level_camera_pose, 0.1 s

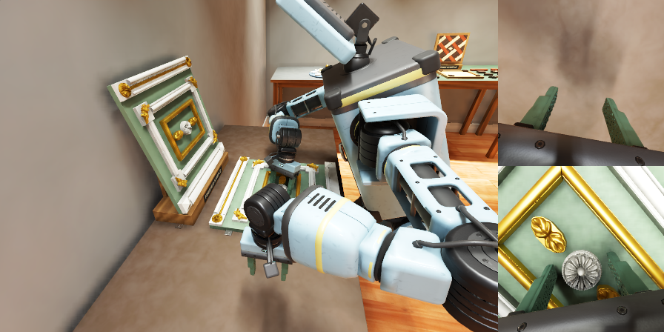R 96 592 744, -15 98 -16, -74 0 67, 70. L 21 525 345, 0 100 0, -97 0 22, 63. Base. Camera 623, -3 54 84, 100 5 0
R524648436485598484426500567070 L505631336500600500403500522063 B500500500

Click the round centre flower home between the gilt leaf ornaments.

R524647436
